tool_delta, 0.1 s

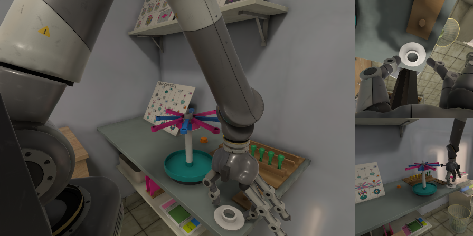R 132 396 396, 0 100 0, 80 0 -60, 65, tips 0 -45 176, 30 124 157, 0 43 178, -30 125 157. Base. Camera 444, -1 33 94, 100 4 0

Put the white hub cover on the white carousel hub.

R500500516500500500501t500500500m500500500r500500501 B500500500
